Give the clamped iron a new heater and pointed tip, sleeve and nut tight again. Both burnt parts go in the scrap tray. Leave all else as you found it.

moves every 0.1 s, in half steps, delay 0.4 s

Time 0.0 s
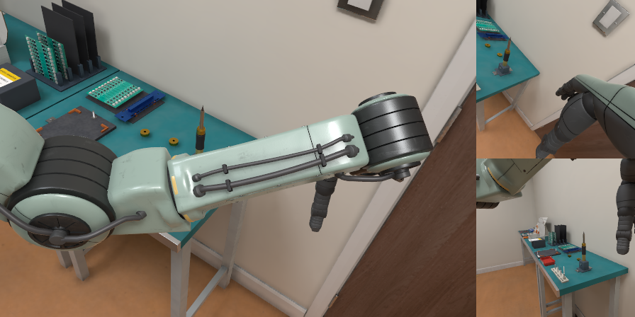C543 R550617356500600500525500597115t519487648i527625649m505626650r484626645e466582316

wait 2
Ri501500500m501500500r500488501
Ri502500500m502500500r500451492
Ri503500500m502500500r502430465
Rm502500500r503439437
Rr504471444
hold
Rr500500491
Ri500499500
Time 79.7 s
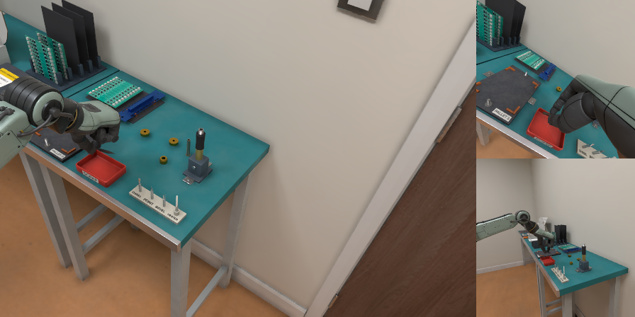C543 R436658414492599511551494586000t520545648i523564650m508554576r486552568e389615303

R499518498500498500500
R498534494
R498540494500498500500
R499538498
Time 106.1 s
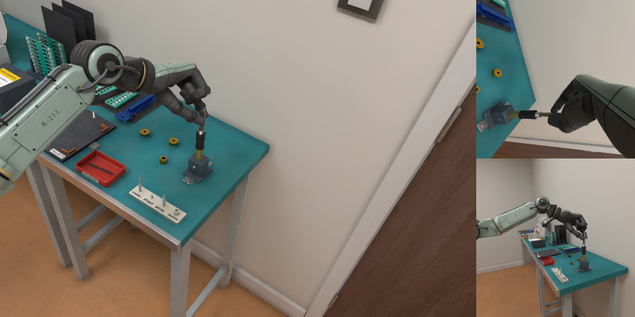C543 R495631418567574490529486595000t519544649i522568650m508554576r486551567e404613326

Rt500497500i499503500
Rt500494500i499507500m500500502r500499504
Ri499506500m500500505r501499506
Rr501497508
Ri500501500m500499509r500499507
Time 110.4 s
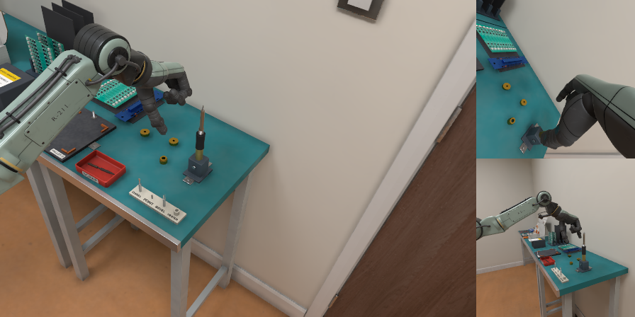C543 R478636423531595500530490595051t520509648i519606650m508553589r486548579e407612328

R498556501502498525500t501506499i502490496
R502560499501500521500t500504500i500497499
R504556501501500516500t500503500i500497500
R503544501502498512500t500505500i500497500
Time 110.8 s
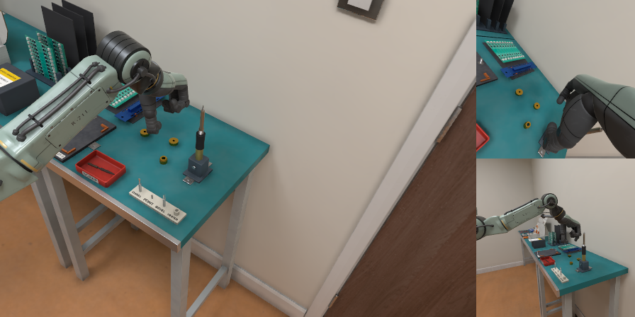C543 R475642424511599501530496595031t522522630i521591635m508553589r486548579e411611330

R502530499501500508500t500501499i501492498m500500499r500500499
R501516497501500504500t500499500i500499500m500500501r500500501
Rt500501500i500501500m500500501
R498500501500500500500t501504499i501497499m500500499r501500500
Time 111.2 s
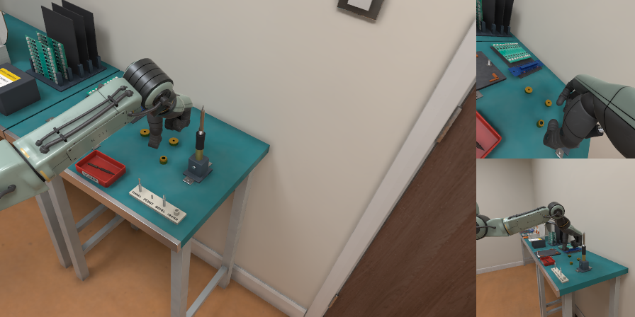C543 R474655424494600502530500596022t522527629i522584631m508553589r486548579e414610331

Rt501511497i502489496m500500496r500500496
R500502500t500501500i500501500m501500500r500500499
R500518500m500500502r500500501
R500536500
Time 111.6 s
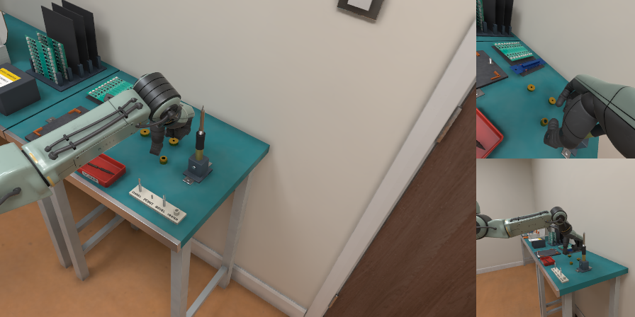C543 R474659424490599503529500596019t522529629i523581630m508552590r486548580e416609331

R500550500i499502501
R501558502
R500550500
R500536500
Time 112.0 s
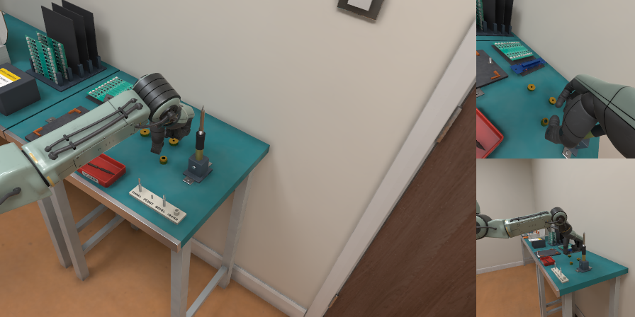C543 R474661424490599503529500596013t522534628i524579629m508552589r487548578e415609331

R500526500
R500518500
R500510500
hold
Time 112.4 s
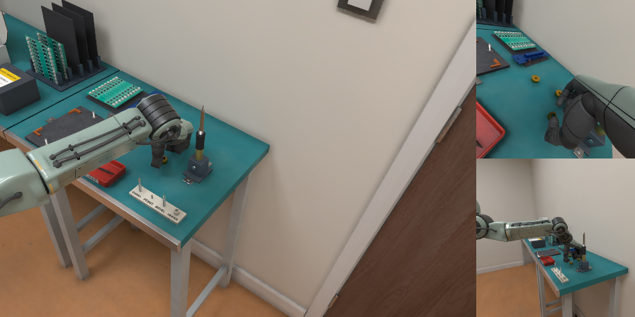C543 R474672425490599503529501596016t522532628i523581631m508553590r487548580e416609332

hold
Rt500501500i500498500
Rt500505500i501495500
hold
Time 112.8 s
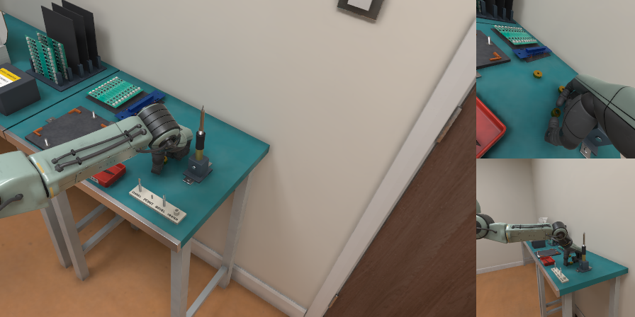C543 R474677425490599503529500596016t522532628i523581630m508553590r487548580e416609332

Ri500495500
Ri500495500
Rt500501500i500495500
Rt500502500i501495500
Rt500499499i500499499
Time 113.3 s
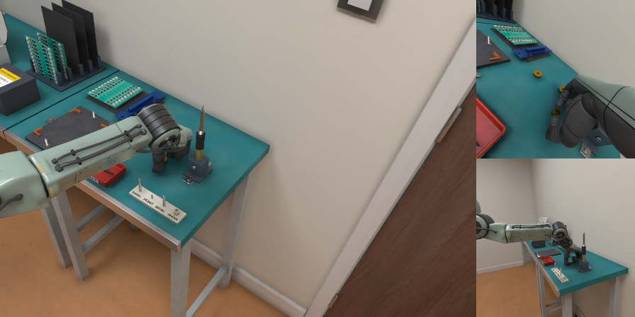C543 R474677425490599503529500596010t522536629i524577631m508552590r487548580e416609332

Rt501501498i501498498m500500497r500500498
Rt501502498m500499496r500500496
R500498500t501504499i501497499
R500480500i500497499m500500496r500500496
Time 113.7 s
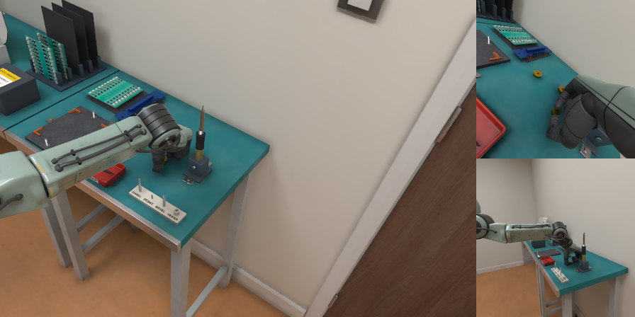C543 R474677425490599503529500596006t522537629i524572631m508552590r487548580e416609332

R500460500t500502500m500500496r500500497
R500436500t500503500i500496499m500500496r500500497
R498416501m500500496r500500497
R498404501
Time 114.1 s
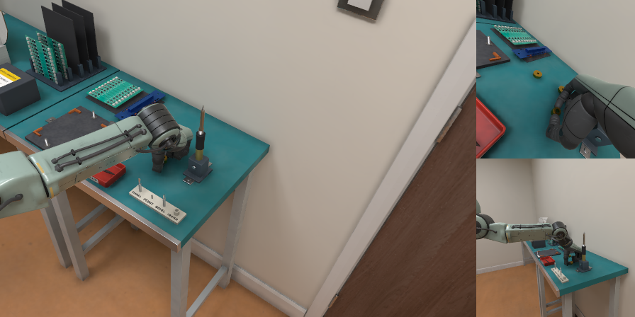C543 R474676425490599503529500596005t523537628i525572630m508552586r487548576e416609332

R500398500t500504499m500501497r500501498
R500394500
R502394499
R506396500m500501499r499501498
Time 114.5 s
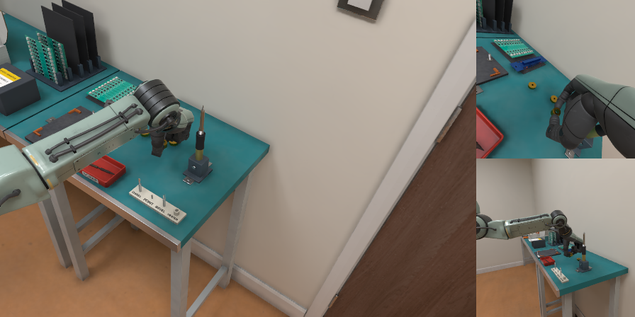C543 R474660425490599503529500596006t522537629i524571631m508552581r487549572e415609331

R514398497
R538412489
R564432482
R583460478
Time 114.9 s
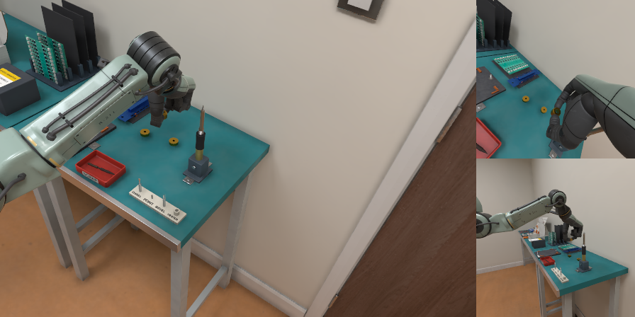C543 R474637424491600503529499596006t522537629i524572631m508553579r487549571e418608334

R587488476
R564510482
R537522489
R513518495
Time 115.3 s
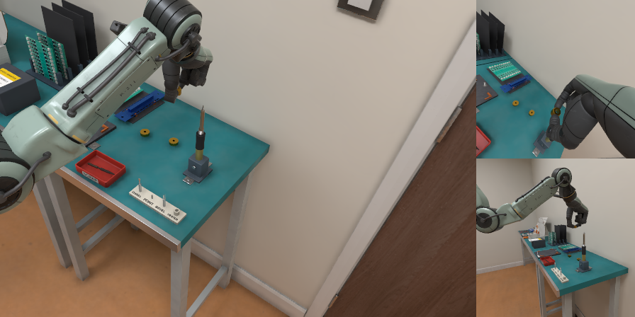C543 R485620422490599503529500596006t522537629i524572631m508554578r486550569e427603339

hold
hold
hold
R500510500
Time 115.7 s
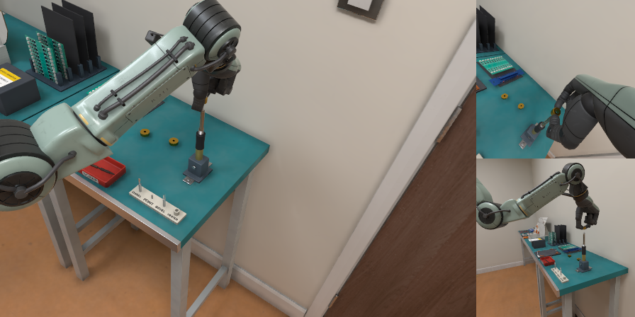C543 R497622418490599503529500596006t522537629i524572631m508554578r486550569e435599339

R499520498
R499524498
R500522500
R500520500
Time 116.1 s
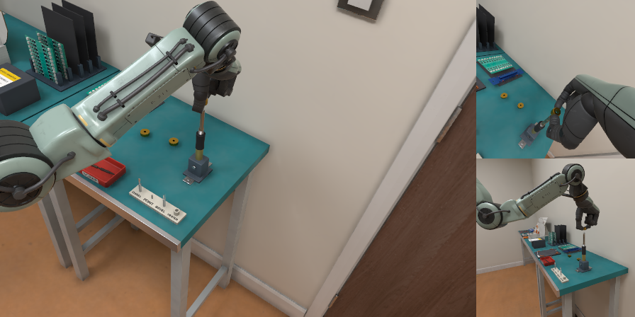C543 R497623418490599503529500596006t522537629i524572631m508554578r486550569e435599339

R500518500
R500516500
R500514500
R500508500
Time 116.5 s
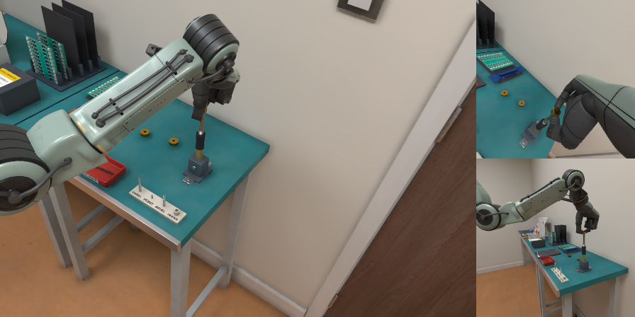C543 R497628418490599503529500596006t522537629i524572631m508554578r486550569e434600338

hold
hold
R498514501
R498528501
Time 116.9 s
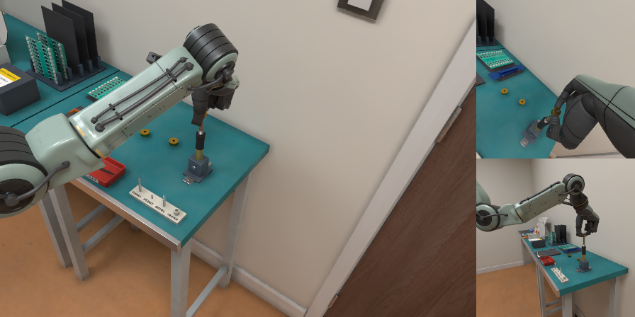C543 R497631418490599503529500596006t522537629i524572631m508554578r486550569e433601337

R499534498
R500530500
R500524500
R500518500
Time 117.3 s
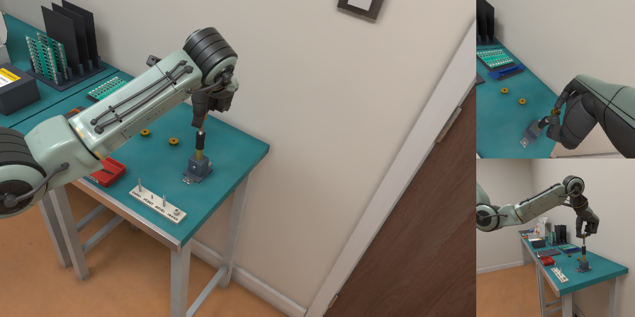C543 R497634418490599503529500596006t522537629i524572631m508554578r486550569e432601337

R499516498
R500514500t501503499i500498499
R500508500t500501500i500499500
Rt500499500i500501500
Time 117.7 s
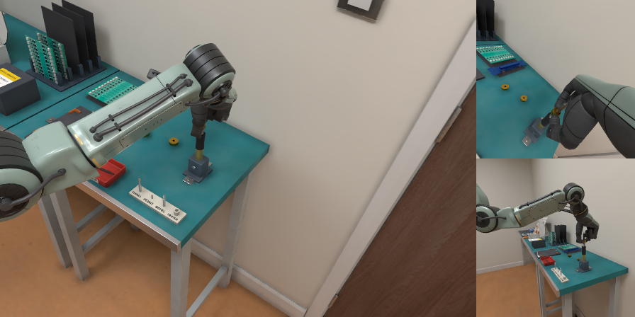C543 R497640418490599503529500596006t522537629i524572631m508554578r486550569e431602336

hold
Rt500499500i500501500
Rt500499500i500501500
Rt500496500i499503500
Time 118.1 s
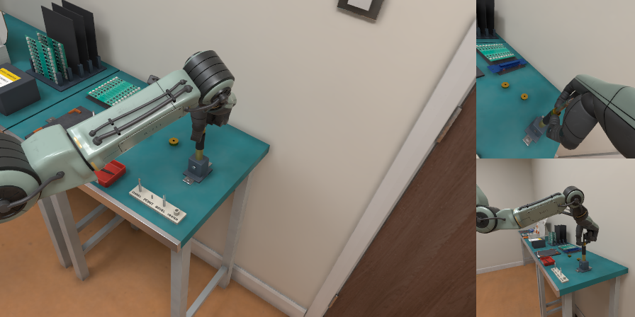C543 R497642418490599503529500596007t522537629i524572631m508554578r486550569e431603336

Rt500494500i499506500m500499503r500499503
Rt500497500m500499506r500499506
Rt501500500m500500507r501498507
Rt500503500m500500507r501499507
Rt500502500m500500506
Rr500500503
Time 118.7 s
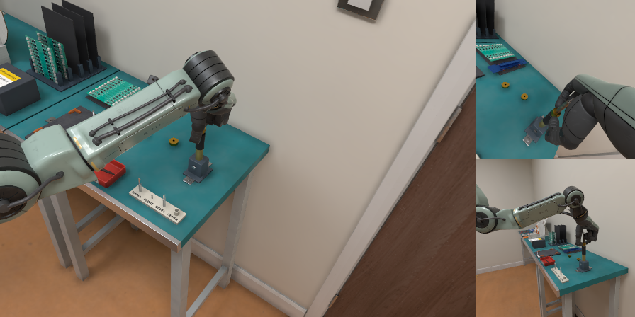C543 R497642418490599503529500596015t522531629i523577631m508553579r486550570e431603336

hold
Rr500500501
hold
Rt501497504i500505506m500500505
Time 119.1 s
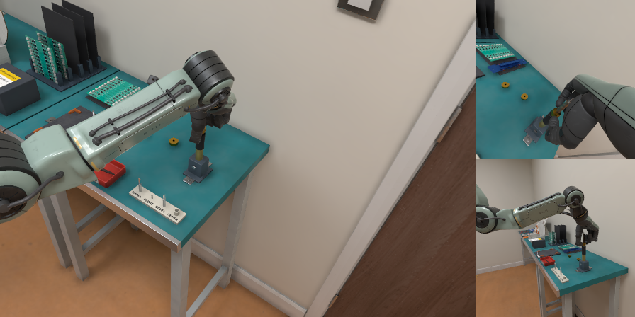C543 R497642418490599503529500596014t522533629i523579631m508553588r487548578e431603336

Rt500485515i500519516m499501522
Rt501472520i503534519m498525549
Rt499464515i506537511m500564554
Rt498468505i506525502m501563536
Rt497481499i505511499m502549512
Rt498491498i503504499m501521500
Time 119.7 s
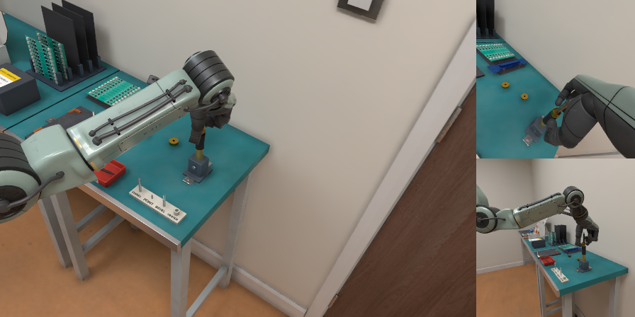C543 R497642418490599503529500596028t523525639i522592643m507552603r487548579e431603336

hold
Rt499502501i501499501m500498500
R500498500499494498500t500506501i500494501m500492500
R500496500501486497500t500510501i500491501m500489500
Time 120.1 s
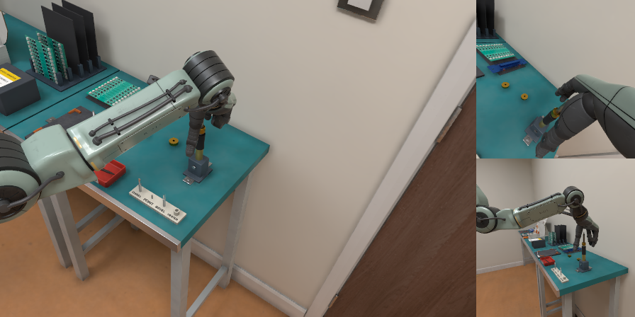C543 R497642418490599503529500596114t520489648i529624650m508620650r487548579e431603336

R498492501501478496500t500511501i500490500m500489500
R498490501500474494500i500490500m500489500
R497488499499472492500t500507500i500490500m500489500
R497490499499470492500i500490500m500489500
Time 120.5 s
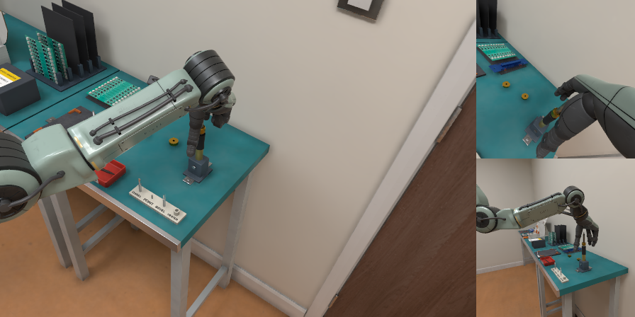C543 R497642418491600503526500597110t519490648i531620650m508619650r487548579e431602336

R497492499498468494500t500502498i500490500m500489500
R500494500499468496500t500504500i500490500m500489500
R500496500501470497500t500508500i500490500m500489500
R500496500499470498500t500510500i500489500m500489500
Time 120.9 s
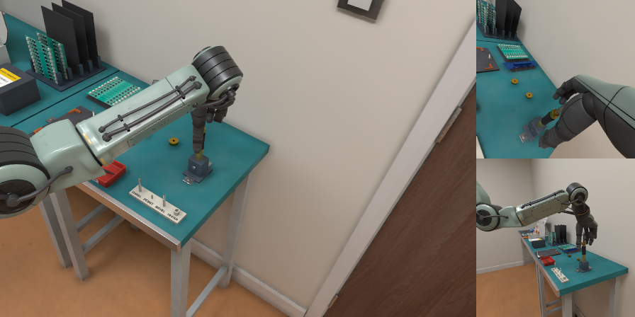C543 R497640418496600501506499600084t520503650i530607650m508605650r487548579e434601337

R500498500500468500500t500510500i500489500m500489500
R501498502500468500500t500510500i500489500m500488500
R500500500500470500500t500510500i500489500m500494500
R500498500500468500500t500511500i500493500m500495500
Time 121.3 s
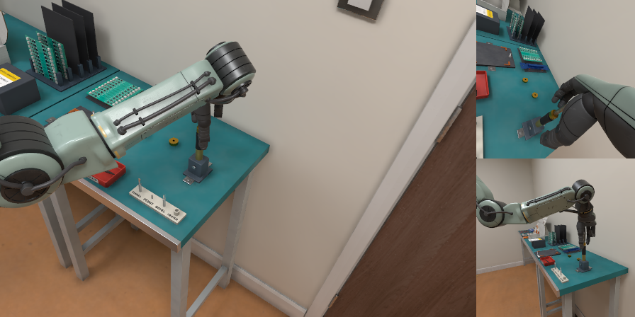C543 R496639417499600500481500598066t520508649i530595650m508591650r487548579e438598340

R500498500500468500500t500511500i500495500
R500498500500470500500t500511500
R500498500500470500500t500504499i500497499m500498499
R500498500500468500500t501514496i499492497m500493497r500500498
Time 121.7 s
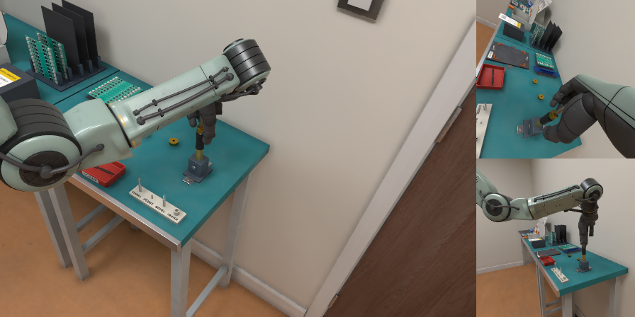C543 R496639418499600500458500591041t520521649i530581650m508579650r487548579e444593343

R500500500500468500500t500502500i500500499m501500500r500500501
R500500500500470500500t500504500i500499500m500499500r499500500
R500498500500470500500t500510498i500497500m500497499r500501498
R500498500500472500500t499499501i501502501m500502501r500500501
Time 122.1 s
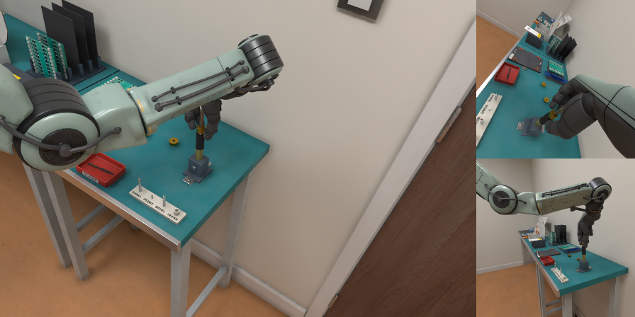C543 R497638418500600500437500578027t520531649i530577650m508577650r487548579e449587347

R500500500497476499500r500500501
R499500503497480499500t499494502i500505501
R499500503500484500500t500497500m500502500
R500498500500484500500t500499500i500501500
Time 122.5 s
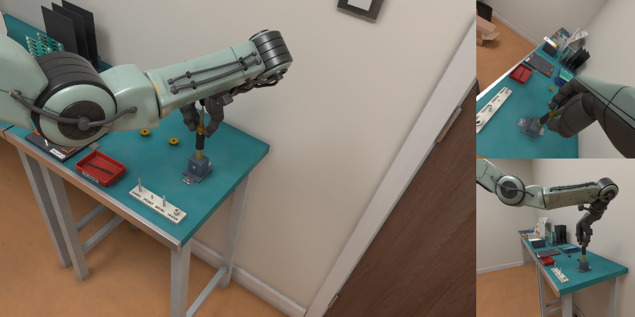C543 R497638417500600501420499560014t520540647i530573649m508573648r487549578e454579352

R499498498500490500500
hold
R500502500t500501500
hold
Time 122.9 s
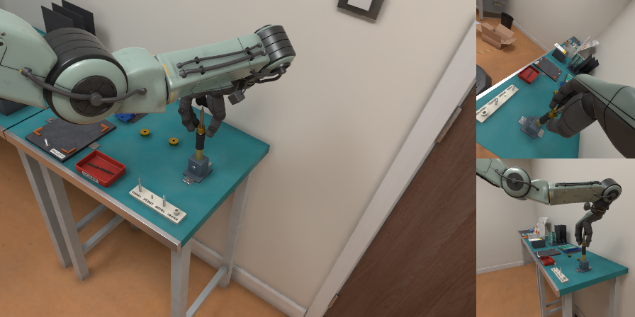C543 R497639418500600500412500548025t519534649i530578650m508577650r486548580e457573356

R500500500
hold
R499500498
Rt500502500i500498500m500498500
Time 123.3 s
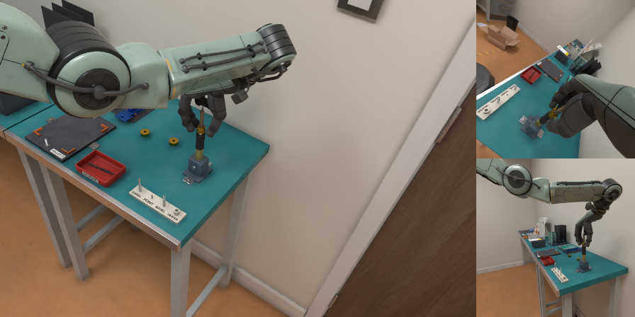C543 R497638418500600500411500545024t519534649i531578650m508578650r486548580e458571357

Rt500506500i500495500m500495500
hold
Rt500505500i500495500m500495500
Rt500500499i500495500m500495500
Ri500495500m500495500
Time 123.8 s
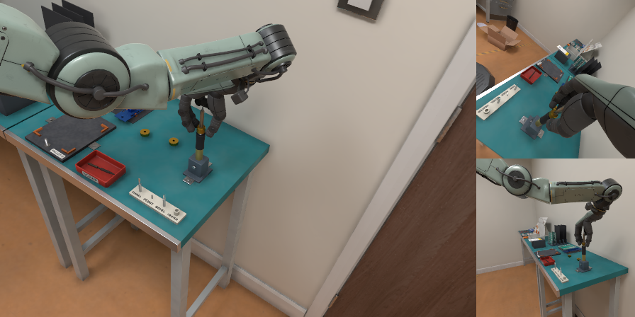C543 R497638417500600500411500545022t519536649i531577650m508577650r486548580e458571357

Rt500503500i500499500m500500499
Rt501512497i499497498m500498498r500500498
Rt502520495i498494497m500494497r500500496
Rt503523492i498490496m499491496
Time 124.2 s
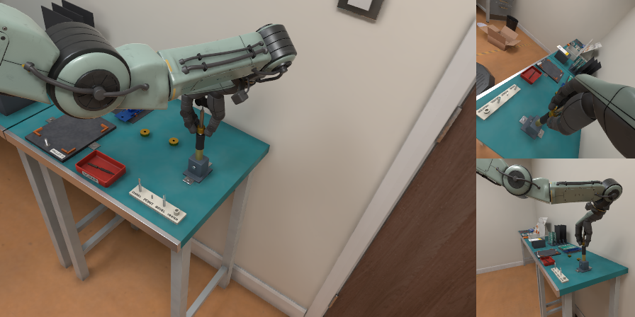C543 R497638417500600500411500545013t519539649i531571650m508571650r486548580e458571357

Rr500500496
R496498501500506500500i498489496m499491496r500500497
R496498501500516500500r500500497
R497498499500532500500r500501497
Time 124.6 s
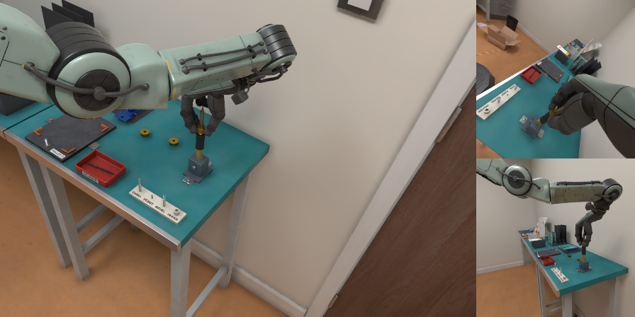C543 R497639417500600500411500545010t519542648i531571650m508570649r486548577e458571357

R497498499500546500500
R496498499500558500500m500493497r500501497
R496500499500566500500
R496500499502572499500r500501497
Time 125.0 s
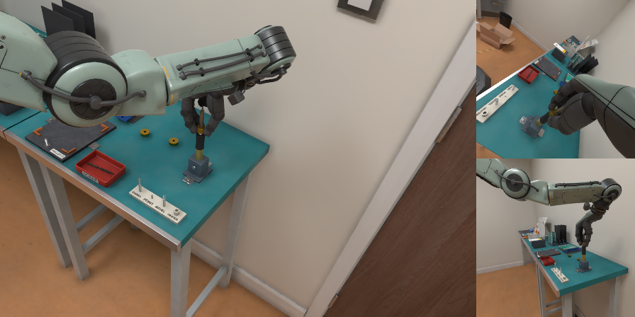C543 R497638417500600500415500553009t519542648i531571650m507569649r486549573e457573356

R496498501502578499500
R496498501500580500500
R496500501500578500500r500501499
R496500501502576499500
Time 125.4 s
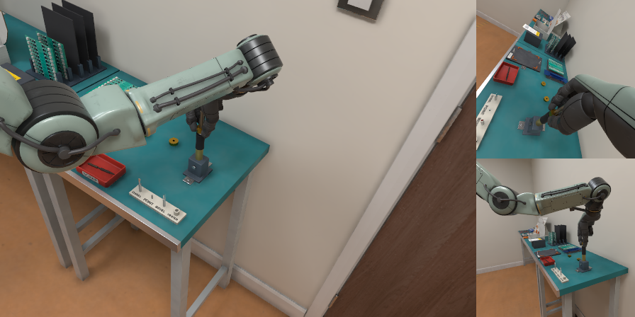C543 R497639417500600499447501585009t519542648i531571650m507569649r486550570e449587347

R496498501501574497500
R497498503501572497500
R497498503500570500500
R497498503500568500500
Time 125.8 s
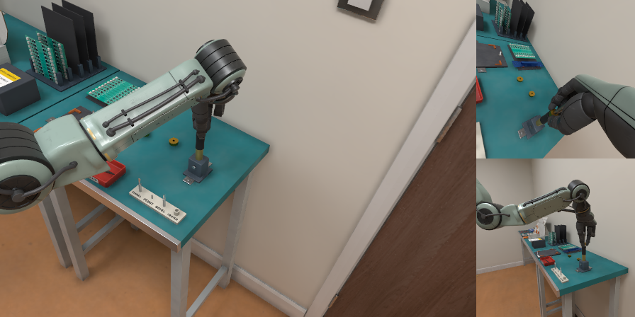C543 R497639417499600499504501600009t519542648i531571650m508569649r486551568e435600338

R497498503499566498500
R497498503499566498500
R498498505501566497500
R498498505499568498500
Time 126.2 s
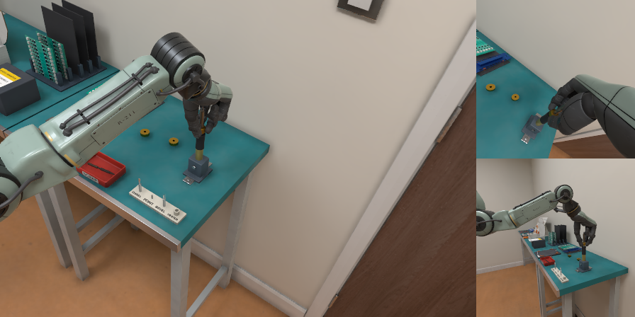C543 R496639417499600500555501583009t519542648i531571650m508569649r486551568e424606335

R499498504500570500500
R499498504500572500500
R499498504499574498500
R499498504499576498500
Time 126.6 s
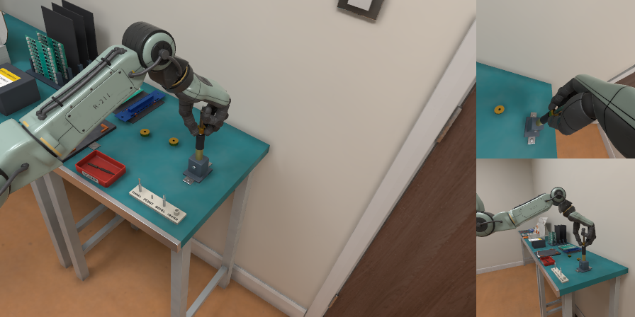C543 R496639417500600500589500546009t519542648i531571650m508569649r486551568e418607337

R499498504498576501500
R501498504498576501500
R501498504499572498500t503515495i498491497m500494498
R501498504499554498500t501505498i499497499m500498499
